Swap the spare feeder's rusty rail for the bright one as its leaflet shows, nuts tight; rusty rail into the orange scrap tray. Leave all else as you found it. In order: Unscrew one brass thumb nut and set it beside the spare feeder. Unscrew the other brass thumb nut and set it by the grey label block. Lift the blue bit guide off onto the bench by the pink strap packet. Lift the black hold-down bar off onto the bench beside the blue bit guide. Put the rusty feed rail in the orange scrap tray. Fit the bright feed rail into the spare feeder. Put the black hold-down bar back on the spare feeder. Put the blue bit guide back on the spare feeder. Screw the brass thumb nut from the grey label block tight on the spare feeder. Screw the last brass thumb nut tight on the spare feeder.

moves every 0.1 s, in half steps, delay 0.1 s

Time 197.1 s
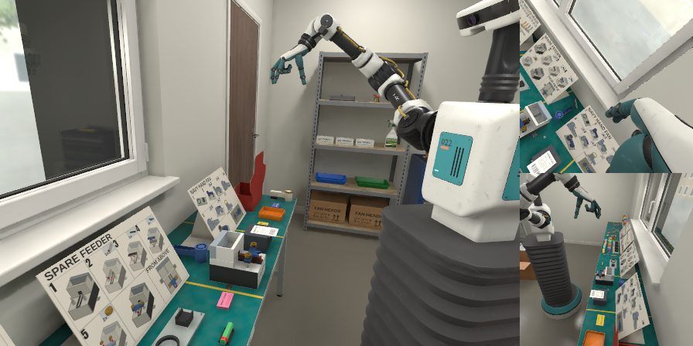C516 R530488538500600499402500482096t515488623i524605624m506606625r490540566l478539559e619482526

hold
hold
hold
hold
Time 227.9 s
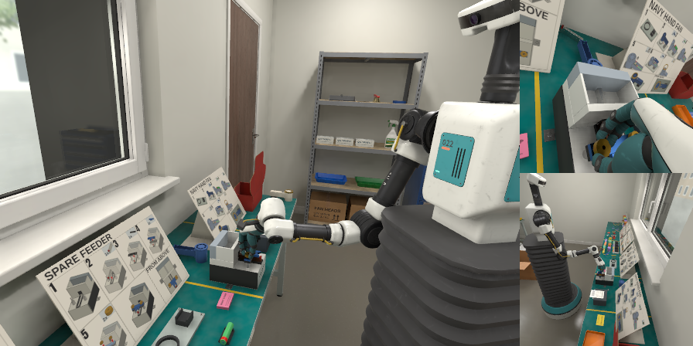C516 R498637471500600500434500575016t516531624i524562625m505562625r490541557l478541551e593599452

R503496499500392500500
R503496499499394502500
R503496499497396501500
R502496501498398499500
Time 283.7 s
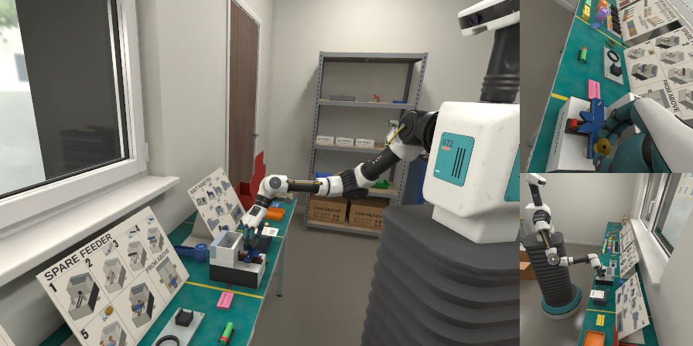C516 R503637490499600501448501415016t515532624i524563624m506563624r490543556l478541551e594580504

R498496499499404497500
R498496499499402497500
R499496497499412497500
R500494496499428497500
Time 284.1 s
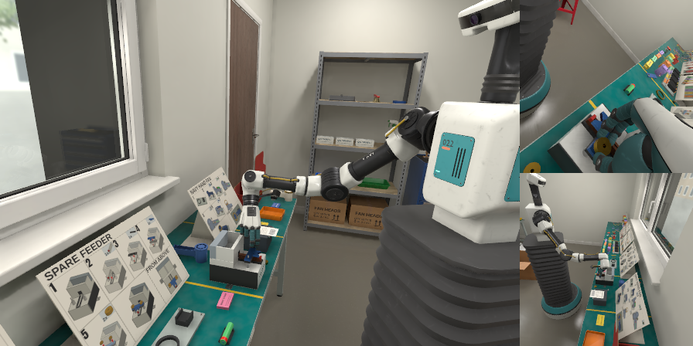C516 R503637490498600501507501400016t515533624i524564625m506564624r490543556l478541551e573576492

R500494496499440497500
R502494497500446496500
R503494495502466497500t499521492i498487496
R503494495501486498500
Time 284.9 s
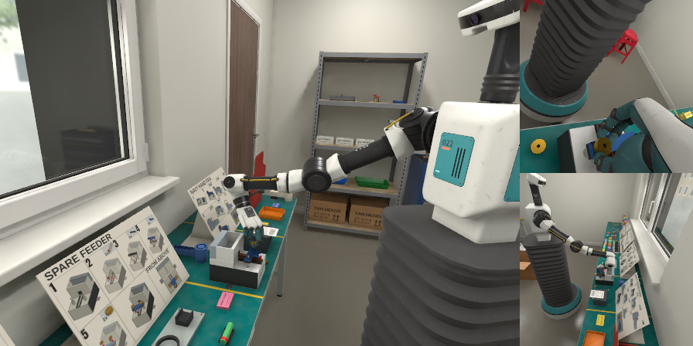C516 R502637490499600500557501418016t514533623i524564625m506565625r490543556l478541551e553564478

R503496495501522498500t500499500i500501500m500501500
R502496497498542499500t500497500i500503500m500503500
R504496498498564499500t500496500i500505500m500505500
R505496499500578500500t501491500i500507500m500506500r500498503l500500503
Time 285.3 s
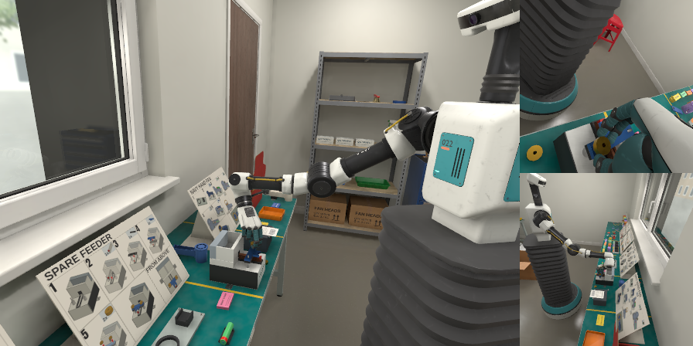C516 R502637490499600501543501410021t514531624i524567625m506566625r490543556l478541551e559569482

R507494497500588500500i499506500m500503500r500498506l500499503
R507490497497596501500i500501500r500499504l501497504
R505488496497600501500r500500502l501498504
R505486496497596501500t500500501i500498500r500500502l500500503
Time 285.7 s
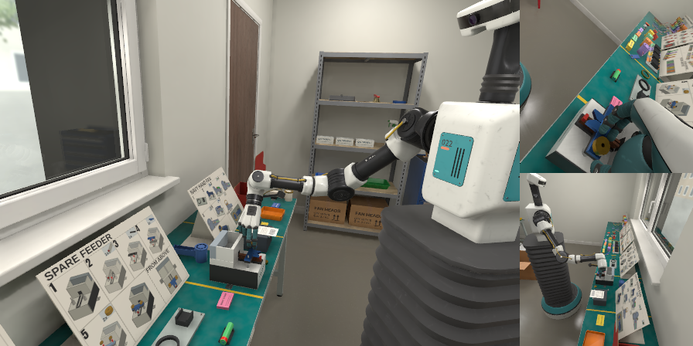C516 R502636490500600502473502404035t515522624i524573625m506571625r490541561l479539555e580578497

R503488495497590501500l500501503
R502490497499586502500r500500502l500500502
R500494496499584502500r500500502
R500496496499584502500r500500502l501500501
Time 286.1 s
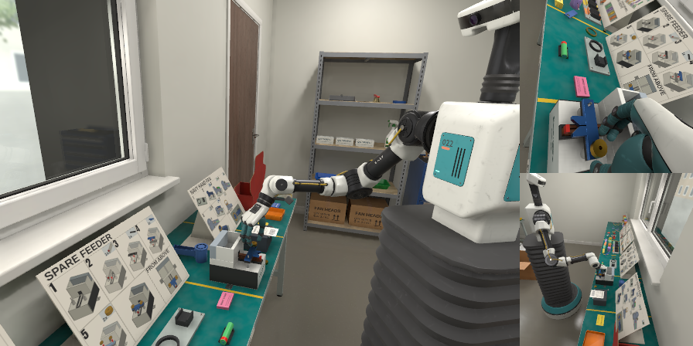C516 R503634490500600501420501439034t515523625i524571625m506571625r490541563l478539559e599579506

R500498496499584502500r500500502
R501498498502586501500
R501500498500594500500r500499501
R498500499500604500500m500501501
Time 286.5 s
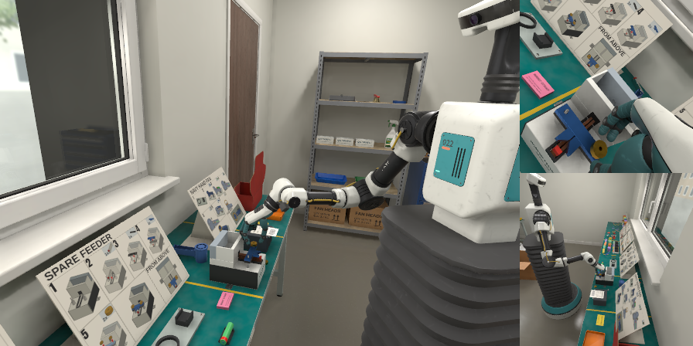C516 R503634489500600500400500497033t515523625i524571625m506570625r490541565l479539559e607587499

R498500499501608498500
R498502499503608499500
R499506497503610499500
R499508497502608497500
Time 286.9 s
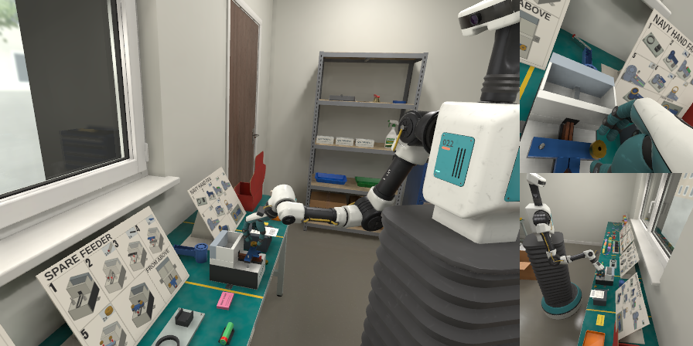C516 R503634490499600499427499568034t515523625i524571625m506571626r490540566l479539559e603597478

R499508497500608496500
R499508497501610498500
R500504496501608498500
R500498496501608498500
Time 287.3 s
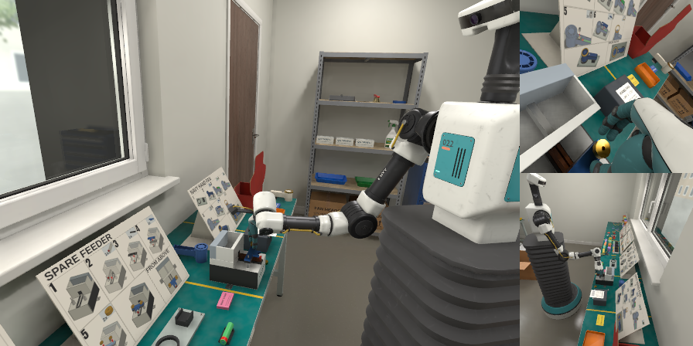C516 R503636490499600500497500600034t515523625i524571625m506571626r490540566l479539559e587596462

R501496498499608497500
R501496498499606497500
R503494499499574497500
hold
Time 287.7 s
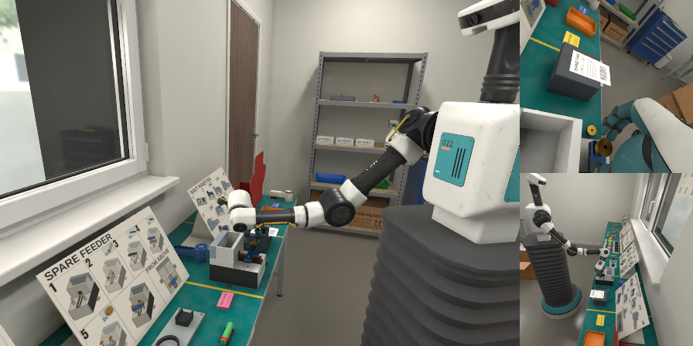C516 R502637489499600500567501574034t515523625i524571625m506571626r490540566l479539559e567584457

R507494497501506498500
hold
hold
Rt500504500i500497500m500496500
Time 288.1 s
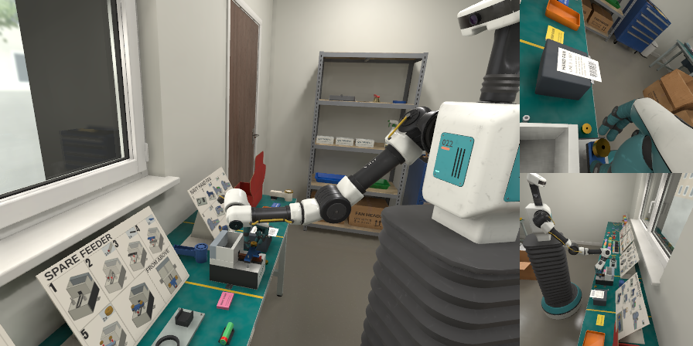C516 R503636489500600501572500570034t515523625i524571625m506571626r490540566l479539559e563581457

Rt500513500i500489500m500487500
Ri500489500
Rt500503499i500499500m500498499
Rt501510496i499498498m500495496r500500498l500500499
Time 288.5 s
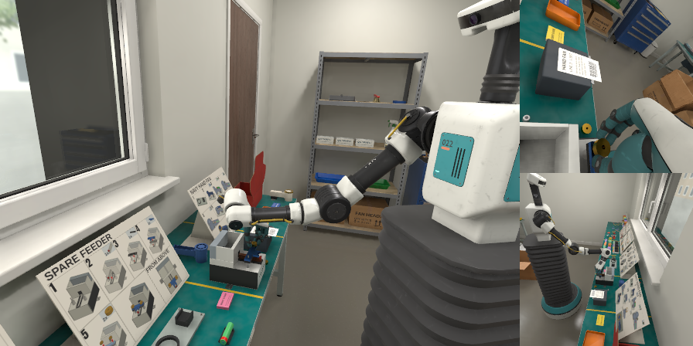C516 R502636489500600501571500570019t515530625i524564626m506564627r490540566l479539559e563581457

R501498498t502520493i498493497m499491495r500500497l500500497
R501496498500498500500t503524491i498490497m499488495r500500497
R503496499500478500500r500500497l501500497
R503496499500452500500t501518494m500490496r500500497
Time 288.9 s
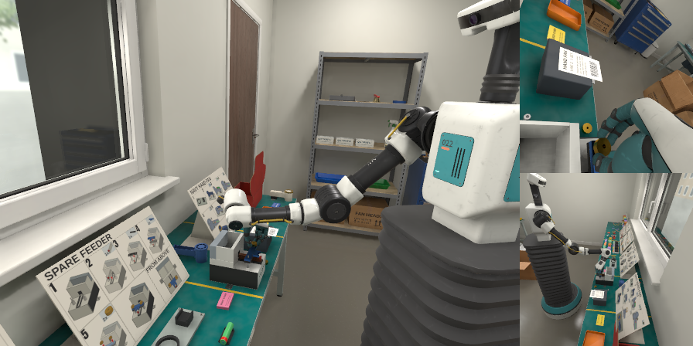C516 R502636489500600500570500572017t516532624i523564625m506564625r490540563l479540557e563581457

R503496499500422500500t500516495i499491498r500500497l500501498
R503496499500400500500t500515495i499492498m500491497r500500497l500500498
R503496499500390500500t501517494m500490496l500500498
R503496499500388500500t501520493i499491497m500489496r500501498l500501498
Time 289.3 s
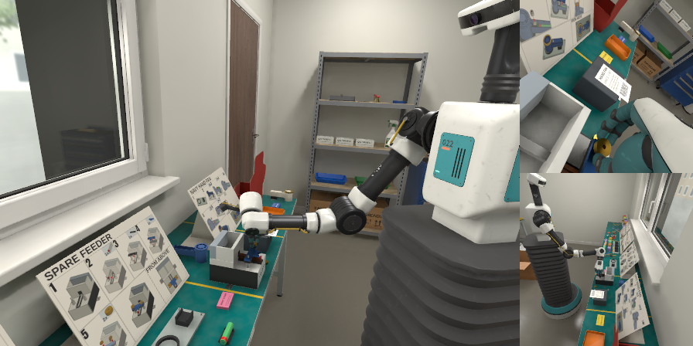C516 R502636489500600500516500599017t515531624i524564625m506564625r490540559l479540554e576591458

R503496499500390500500t501523492i498490497m500488495r500501498l500501498
R503496499499390502500t501524491
R503496499499388502500r499501499l500501499
R502496501499386502500i499489496
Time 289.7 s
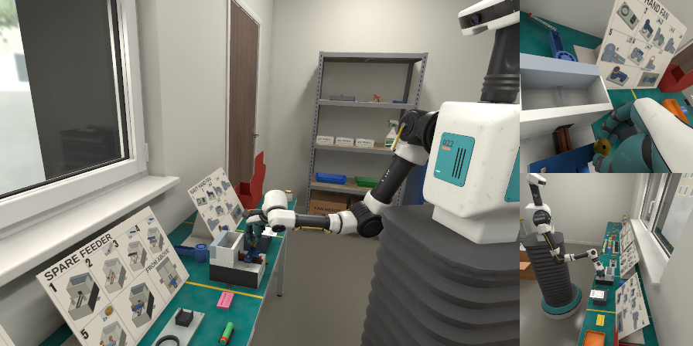C516 R503636489501600500438500579017t515532624i523564625m506563625r490541557l479541552e596598468

R500496500500388500500
R500494500500392500500r500502499
R500494500499400502500
R500496500497408501500
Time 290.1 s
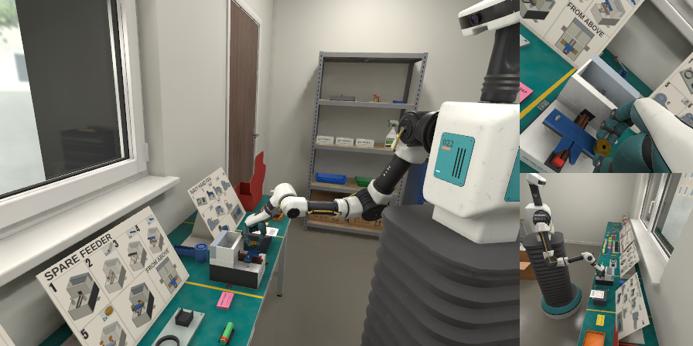C516 R503636489501600501402500518017t515531624i524563625m506563625r490542556l478542551e607593489

R500496500498412499500
R498494499498416499500
R500496500498418499500
R499496502498416499500
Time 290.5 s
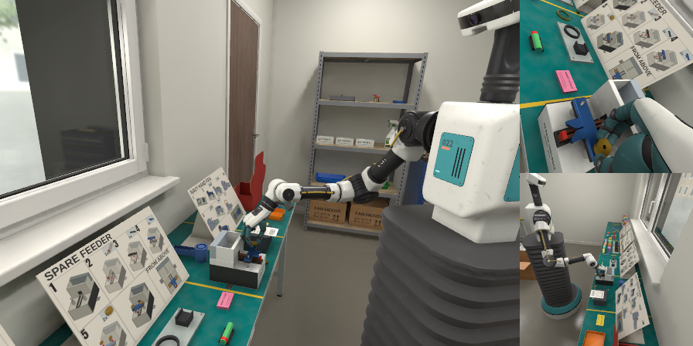C516 R503636490500600501415500448016t514532624i524563624m506563625r490543556l478542551e604583503

R499496502499414497500
R498494499499410497500
R498496499498404496500
R498496499498398496500
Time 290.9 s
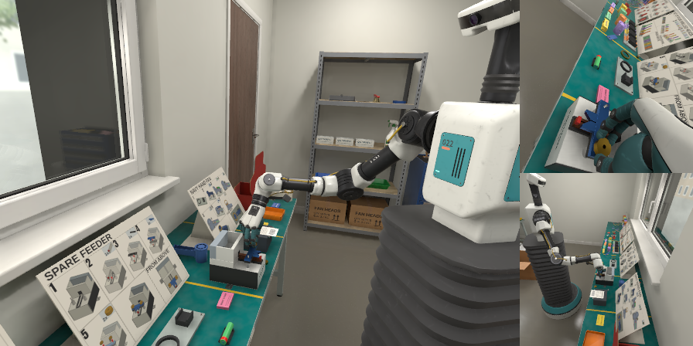C516 R503636490499600502456501410016t514532624i524563625m506563625r490543556l478542551e590579502

R499494497499402497500
R499494497499410497500
R500494496499422497500
R503490495499452497500
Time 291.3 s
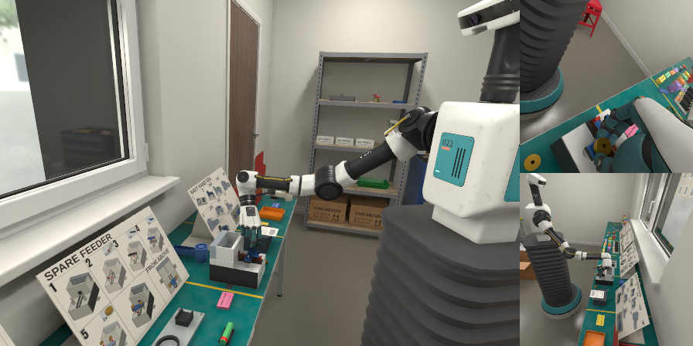C516 R502636490499600500532501405016t514533624i525564625m506563625r490543556l478542551e567574487

R503488495
hold
R505488496t504522492
Rt503519494i497490497m500490496
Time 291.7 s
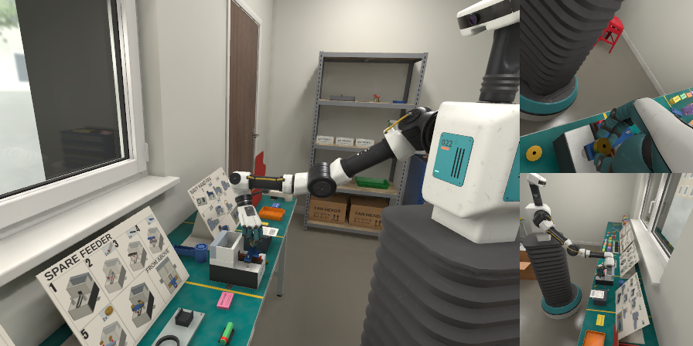C516 R502636490499600500544500410016t514533624i525564625m506563625r490543556l478542551e560570482

R504494498t503515495i498492498m500492497
Ri498492498
hold
hold
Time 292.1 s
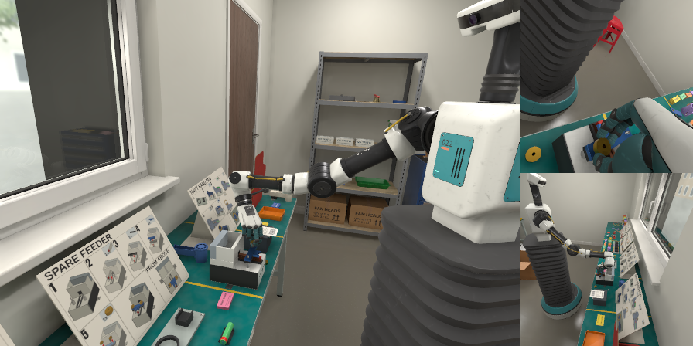C516 R502635490500600500544500410017t515532624i524564625m506563625r490543556l478542551e560570482

hold
R507494497
hold
hold
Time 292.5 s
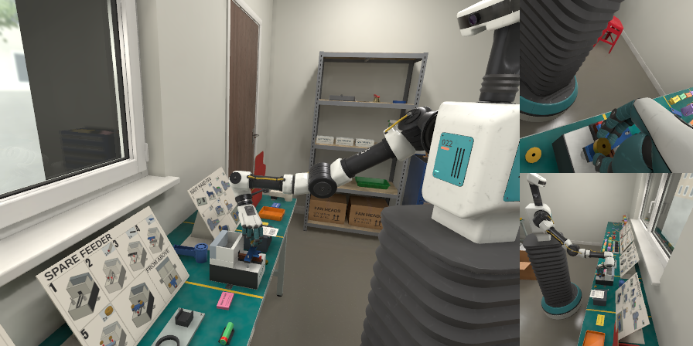C516 R502635490500600500544500410017t515532624i524564625m506563625r490543556l478542551e560570482

R505496499
hold
hold
R504488498
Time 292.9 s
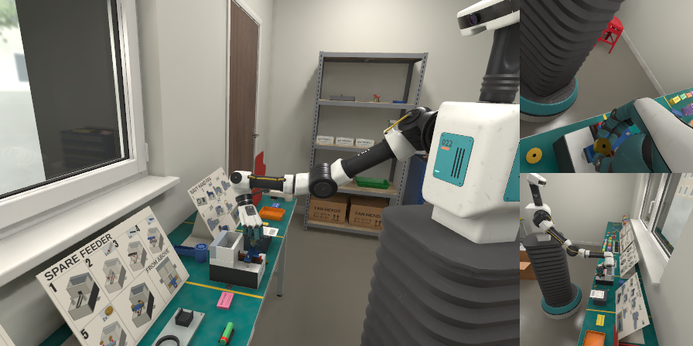C516 R503635490500600500544500410017t515532624i524564625m506563625r490543556l478542551e561570483

R504482498
R509478496500502500500
R520478494500504500500t501515495i498491497
R542482488500504500500
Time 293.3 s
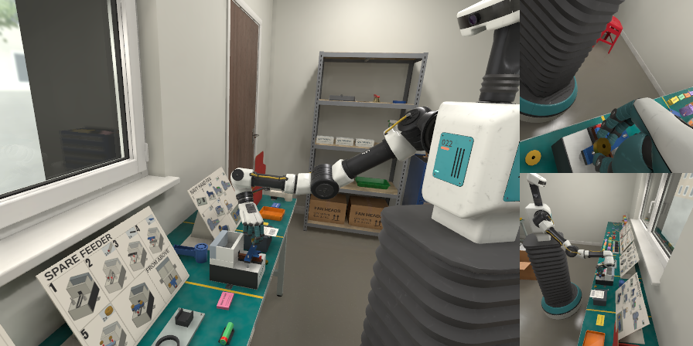C516 R503633490500600500543500410017t515532624i524564625m506563625r490543556l478542551e562572484

R562486486500506500500t501516495i498490497
R580488492500510500500t501519494i498490497m500490496
R593488505499518502500t502522492i498489496m500489495
R589490531497526501500t503523491i498488496m500488495
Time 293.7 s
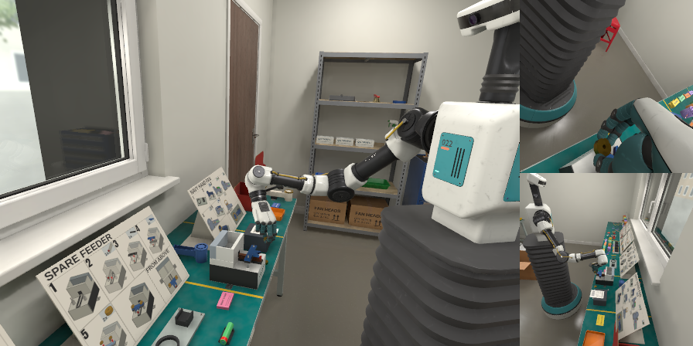C516 R517630488499600501538501407017t514532624i523564625m506563625r490543556l478542551e580578496

R574492564497536498500
R555494587498542499500
R542494596497544501500
R536496599499544502500
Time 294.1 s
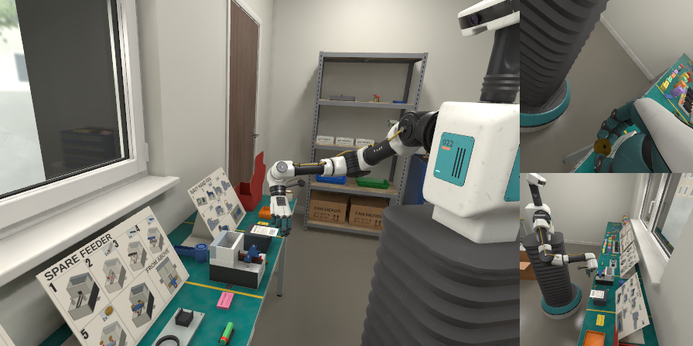C516 R532629502500600500512500401016t514532624i523563625m506563625r490543556l478542551e600563520

R535496601500544500500
R534496598500542500500
R536494599500542500500
R537494597500542500500
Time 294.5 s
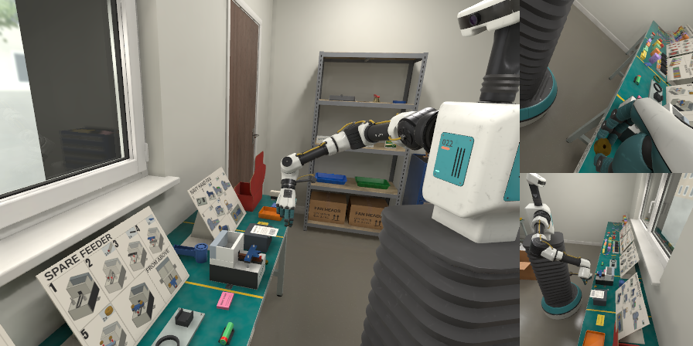C516 R539629524500600500480500402016t514532624i523563625m506563625r490543556l478542551e603536532

R537494597500544500500
R533498595500548500500
R530502593500556500500
R516520578500570500500t503519494i499490497m500490496
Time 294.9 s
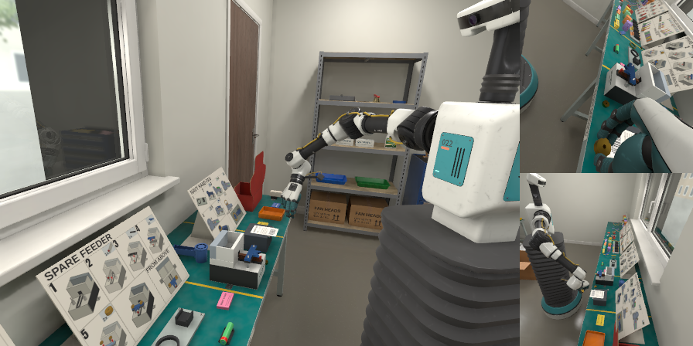C516 R546630546500600500448500414016t514532624i523563625m506563625r490543556l478542551e598525532

R492540556500582500500t503515496i499492498m500492497
R476548532500580500500t503516495m500491497
R468546514500570500500t503520493i498490497m500490496
R466542503502562501500t503522492i498489496m500489495
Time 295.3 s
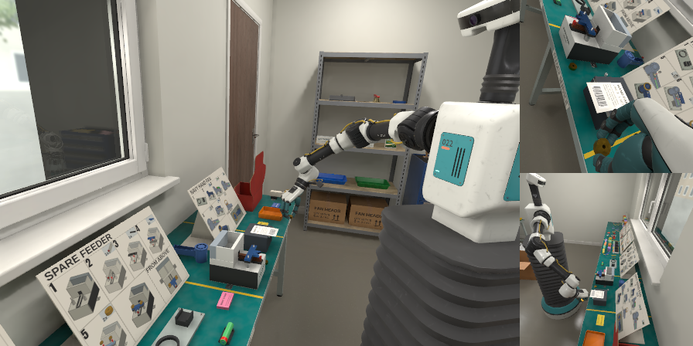C516 R544639558501600500411500455017t515532624i524564625m506563626r490543556l478542551e606534532

R466536498502554501500t503523491i498488496
R472526497502542501500
R476520497502534501500
R479520496502530501500
